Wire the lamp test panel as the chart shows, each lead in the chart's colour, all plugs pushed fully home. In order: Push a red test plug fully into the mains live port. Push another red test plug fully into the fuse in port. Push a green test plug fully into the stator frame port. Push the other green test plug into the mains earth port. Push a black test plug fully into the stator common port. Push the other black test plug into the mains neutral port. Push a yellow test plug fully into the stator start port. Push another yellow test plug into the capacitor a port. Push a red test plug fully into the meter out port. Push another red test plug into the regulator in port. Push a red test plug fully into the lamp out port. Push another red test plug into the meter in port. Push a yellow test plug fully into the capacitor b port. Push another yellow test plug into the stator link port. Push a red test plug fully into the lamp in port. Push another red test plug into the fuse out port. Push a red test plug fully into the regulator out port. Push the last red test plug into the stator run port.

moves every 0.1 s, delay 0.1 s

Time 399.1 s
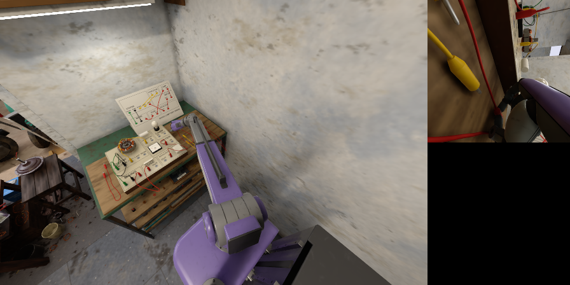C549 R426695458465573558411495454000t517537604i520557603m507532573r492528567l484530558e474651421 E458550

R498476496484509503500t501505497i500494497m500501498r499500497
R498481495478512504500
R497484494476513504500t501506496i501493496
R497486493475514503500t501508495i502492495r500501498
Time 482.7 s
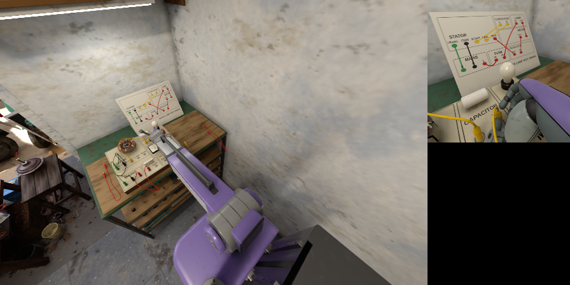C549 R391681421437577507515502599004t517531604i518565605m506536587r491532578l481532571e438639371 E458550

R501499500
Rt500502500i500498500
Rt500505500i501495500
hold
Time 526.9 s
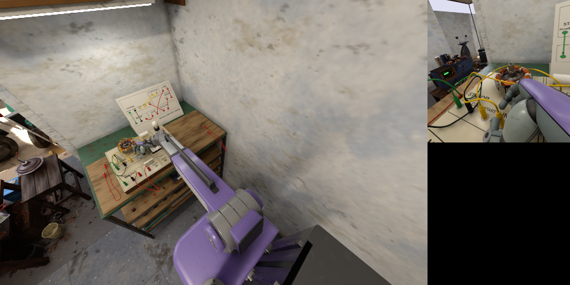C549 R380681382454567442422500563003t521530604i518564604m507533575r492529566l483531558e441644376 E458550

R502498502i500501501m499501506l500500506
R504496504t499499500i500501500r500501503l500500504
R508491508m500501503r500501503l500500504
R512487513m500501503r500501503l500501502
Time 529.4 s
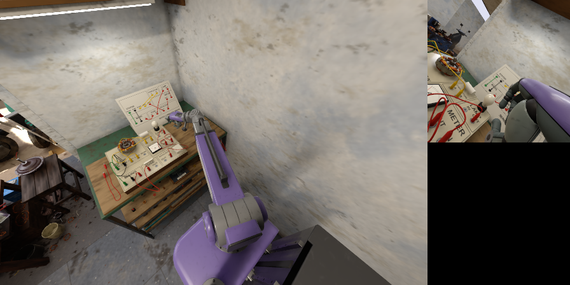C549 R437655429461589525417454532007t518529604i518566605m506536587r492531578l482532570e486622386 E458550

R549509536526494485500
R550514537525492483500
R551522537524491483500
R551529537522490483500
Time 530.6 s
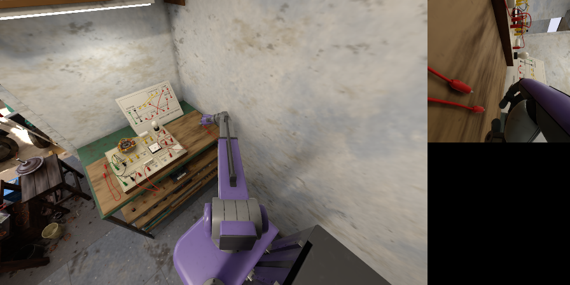C549 R485687466482569570402495480007t518529604i518566605m506536587r492531578l482532570e520644414 E458550

R500499499499500500500
R500499499
hold
R500503499500498500500
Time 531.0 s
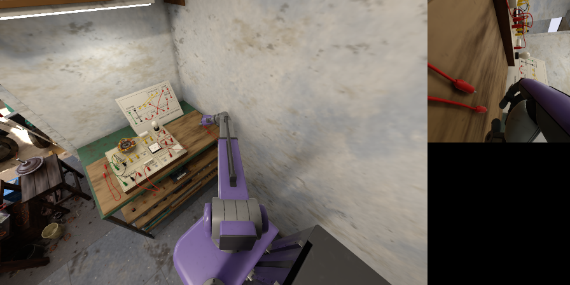C549 R485687465482570569402495480007t518529604i518566605m506536587r492531578l482532570e521645414 E458550

R500508499500496500500
R500514499500495500500
R500517499500495500500
R500516499500496500500
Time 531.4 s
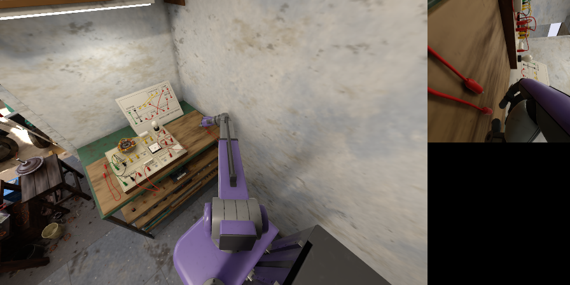C549 R485691465478570569403495475007t518529604i518566605m506536587r492531578l482532570e521648416 E458550

R500512499
R500508500
R500506500
R500505500
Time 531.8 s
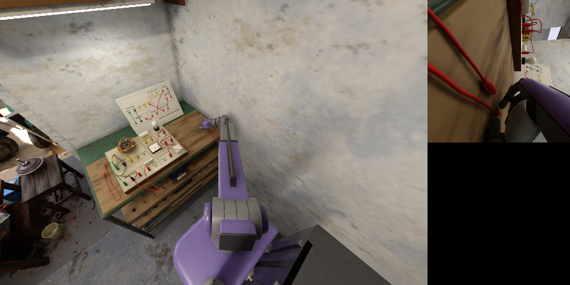C549 R485696465476570568404495472007t518529604i518566605m506536587r492531578l482532570e522653417 E458550

hold
hold
Rt501503501i500497500
Rt501504501i500495500
hold
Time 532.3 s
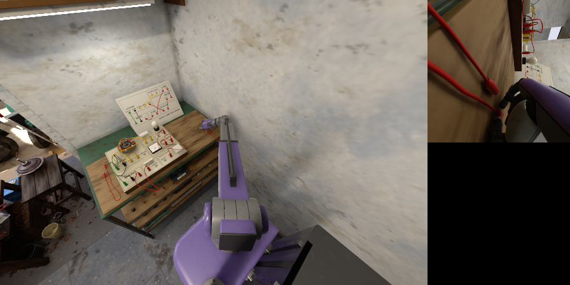C549 R485696465477570568404495472006t516530603i518566605m506536587r492531578l482532570e522653418 E458550

Rt502503500i501495499
Rt502503500i501495499
hold
Ri501495498
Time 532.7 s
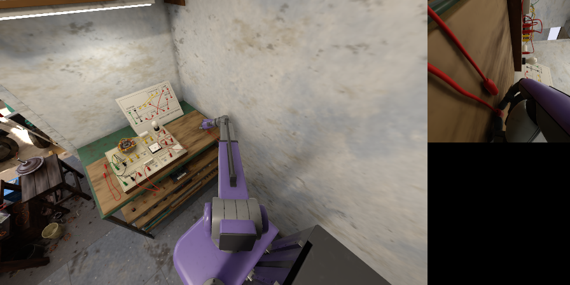C549 R485696465476570568404494472001t516534604i518564605m506536587r492531578l482532570e522653418 E458550

Rt501502500i501495498
Rt501503500
Ri501495499
Rt502501499i501496498m500500499r500500499
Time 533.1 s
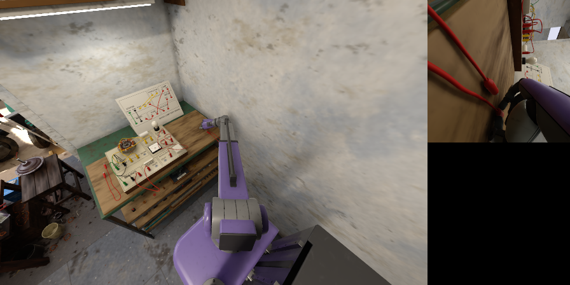C549 R485696465476570568404494472000t516535604i518563605m506536587r492531578l482532570e522654418 E458550

Rt502508495i502490494m500499496r500499496l501500497
Rt503514491i504484489m500498496l502499496
Rt503515492i504484490m500498496r500499496
Ri503484491m500498496r500499496l502499496
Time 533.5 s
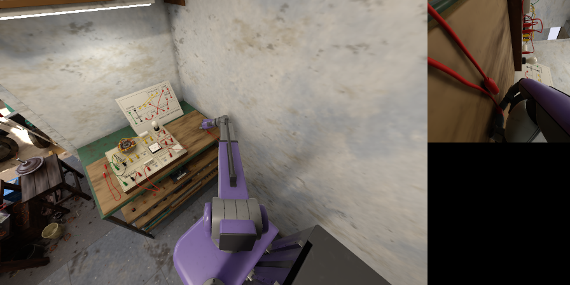C549 R485697465476570568404494472000t517538601i519560603m506535583r492531575l483532567e522654418 E458550

Rt502514493m500498496r500499496l501499496
Rt502514492i503483490m500499496r500499496l501499496
Ri503483489m500499496r500499496l501499496
Rm500499496r500499496l501500497
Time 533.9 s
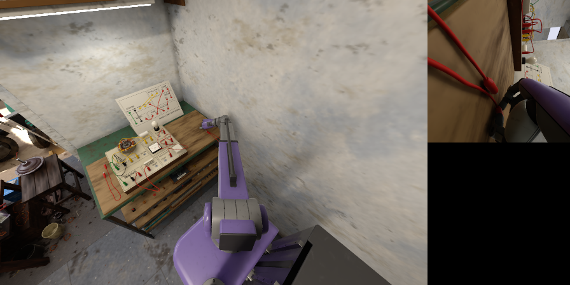C549 R485696465476570568404494472000t517539603i520560604m507533578r492529571l483530562e522653418 E458550

R501502500i503484489m500499496r500499496l501500497
R501498500501500500500t502512492i503485490m500499496r500499496
R500490499502500500500t502511493i503486491m500500496r500500496l500501498
R496477498500503500500t501509494i502488493
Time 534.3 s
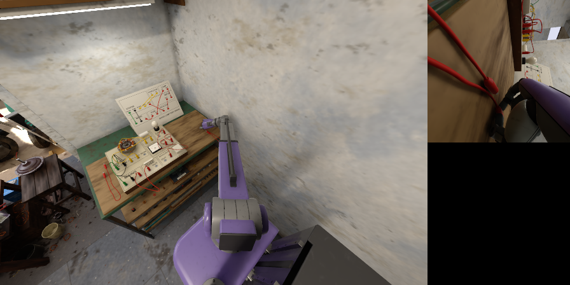C549 R485696465476569568404494472000t518539603i519560604m507532573r492528567l484530558e522653417 E458550

R491466495497508499500t500505497i501493496m500500497r500500497l500501499
R485460491491514500500t500503498i501495498r499500497
R481459489486520501500m500500498
R479461488483523503500
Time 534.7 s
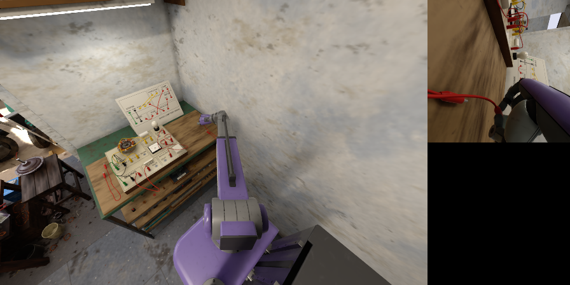C549 R481683463486575565401493486000t518538603i519560604m507532570r492528565l483531556e517642413 E458550

R480465489483524505500t500505498i501493497
R481469490484524506500
R481471490484524507500t500507497i501493496
R482473490485525508500t501508496i502492495
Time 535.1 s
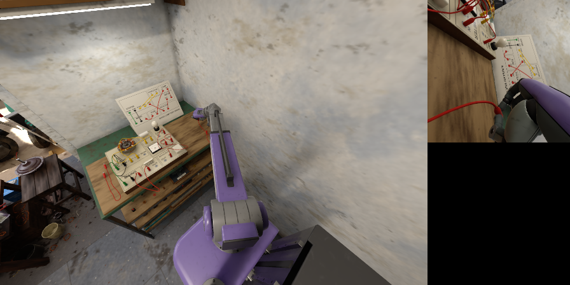C549 R474670458499588548403488521000t517537603i519559604m507532569r492528564l483531556e506627407 E458550

R482475489486525509500t501509495i502490494
R482478489487525510500t501510494i502489493
R481480488488525511500t501512493i502488492
R480482488488525511500
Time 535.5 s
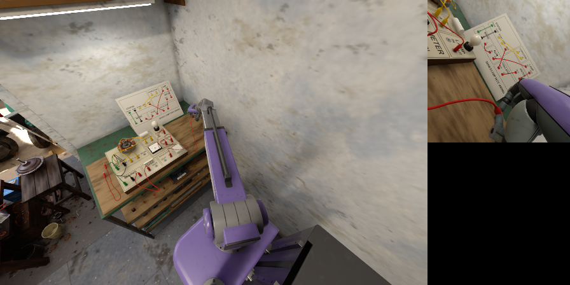C549 R466661454501596530419484556000t517538603i519559604m507532569r492528564l483531556e496617402 E458550

R480484488489525512500t501513493
R479486488489525512500
R478488486490525512500t504512493i496489492
R478490486490525512500
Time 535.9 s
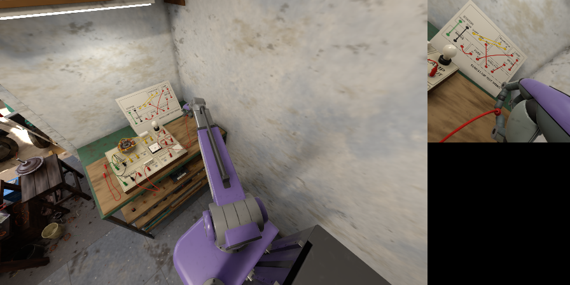C549 R458655448493599515446483582000t515539603i525558604m507532569r492528564l483531556e487611396 E458550

R477493486491526513500
R476495486491526514500
R476497486492525514500
R476499485492525513500
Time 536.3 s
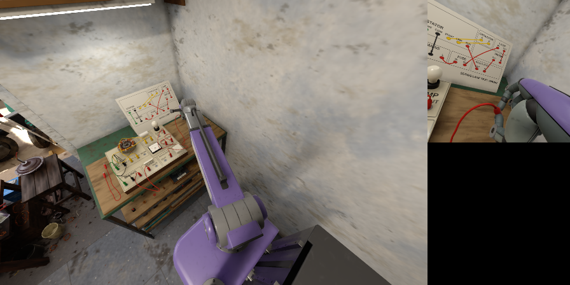C549 R448653443479597508481488597000t517538603i521558604m507532569r492528564l483531556e477609390 E458550

R476501485493526513500
R475502485494526513500
R474503485495527513500
R474504485496527513500
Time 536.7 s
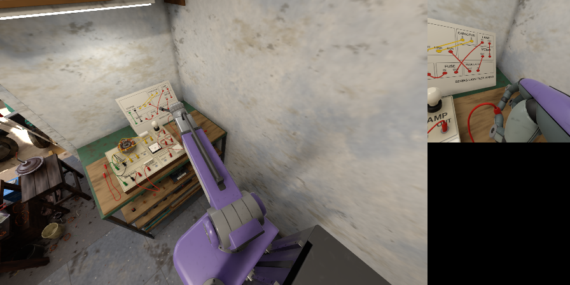C549 R437653437464593509518497598000t517538603i521558604m507532569r492528564l483531556e466609383 E458550

R474506484497527513500
R473508484498527513500
R472509483499527513500
R471512483501527513500
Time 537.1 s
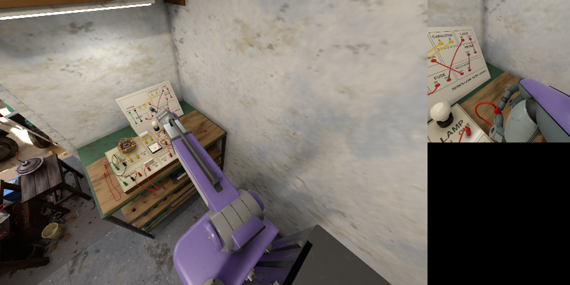C549 R426656431454586522553507585000t517538603i521558604m507532569r492528564l483531556e453612375 E458550

R470515483502527512500
R469518483504528511500t503513493
R469520482505527510500
R471524483506525508500
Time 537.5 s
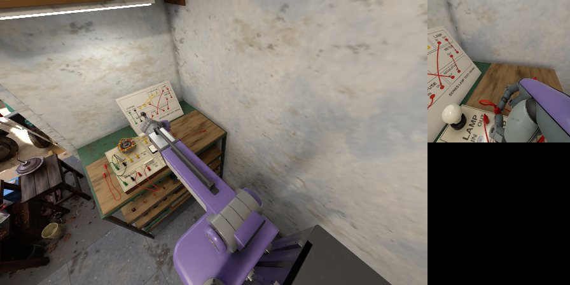C549 R413662425453577543579515560000t518538603i521558604m507532569r492528564l483531556e436619367 E458550

R476526486505521506500
R485525492504515503500t503509495i500491495
R494521497501509500500t502508496i499493496
R500513500500504499500t502506497i499494497
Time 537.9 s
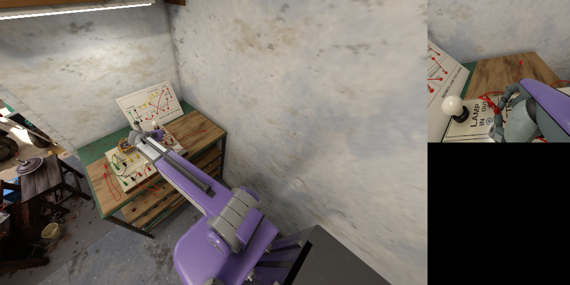C549 R405672421462570560591517538000t518538604i521559604m507532569r492528564l483531556e420630362 E458550

Rt500506497
Ri501493496
hold
hold
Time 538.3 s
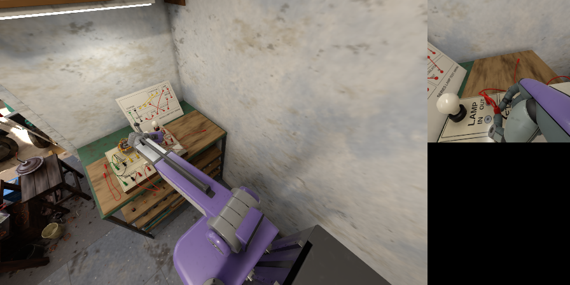C549 R405674421464571560592516536000t518538604i519559605m507532569r492528564l483531556e417633362 E458550

hold
hold
R502498500
hold
hold
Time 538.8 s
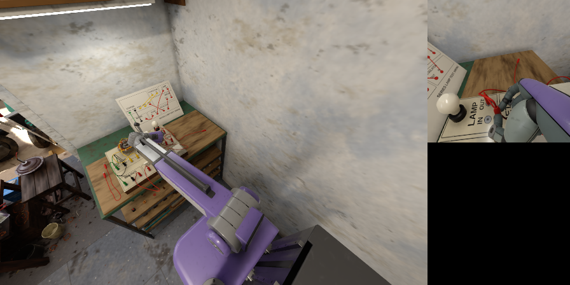C549 R405674421464571560592516537000t518538604i519559604m507532569r492528564l483531556e418633362 E458550

hold
R499501508
R497503515
R496506520
R496508519
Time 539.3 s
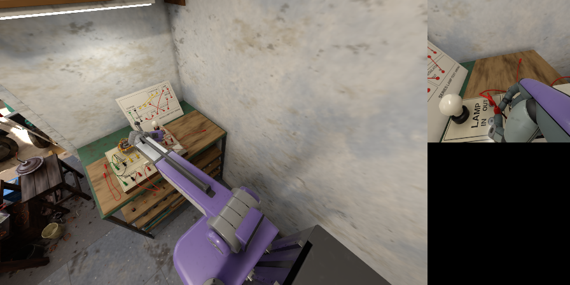C549 R404675425464571560592516536000t518538604i519559604m507532569r492528564l483531556e417634365 E458550

R497509515
R498508509
R500506504
R501505501
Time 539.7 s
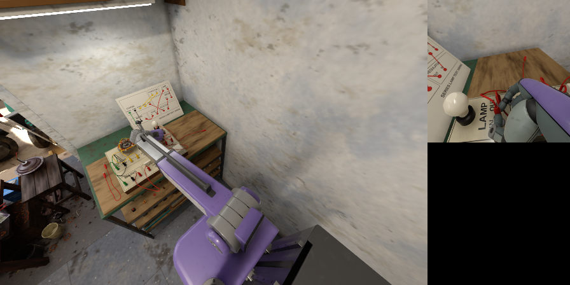C549 R402679430464571560592516537000t518538604i519559604m507532569r492528564l483531556e415637371 E458550

R501504500
R501503500
hold
R501501500
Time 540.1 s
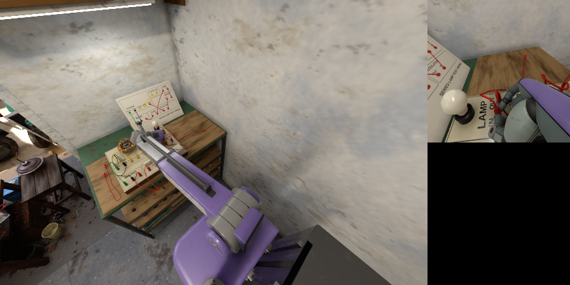C549 R402681431464571560592516536000t518538604i519559604m507532569r492528564l483531556e414639371 E458550

R501501500
R501501500
hold
hold
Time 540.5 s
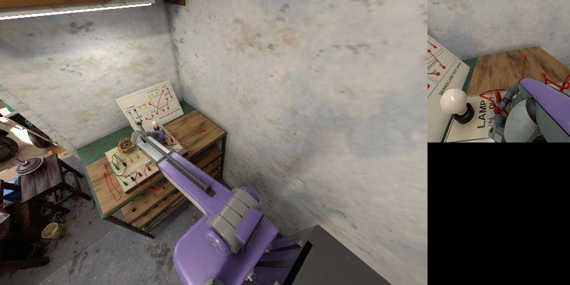C549 R402681431464571560592516537000t518538604i519559604m507532569r492528564l483531556e414639371 E458550

hold
R501500500t500507496i501492495
R501501500t500508496
R501501500
R501501500
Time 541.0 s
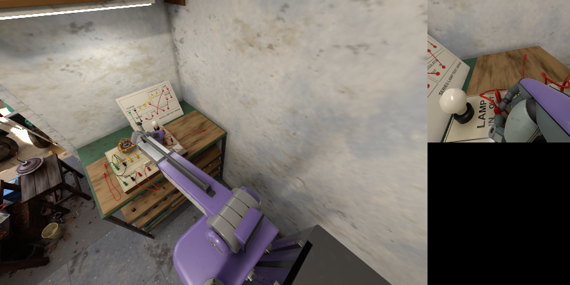C549 R402682431464571560592516537000t518538604i519558604m507532569r492528564l483531556e414639371 E458550

Rt501509495i502491495
R501501500t501511494i502490494
Rt501513493i502488492
R501501500t502514492i503487491
Rt501516490i502486490
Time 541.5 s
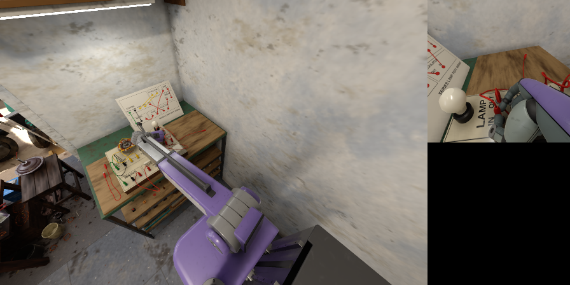C549 R402682431464571560592516537000t518538604i519558604m507532569r492528564l483531556e414640371 E458550

Rt502516490i501485490
R501501500
R501502500
hold
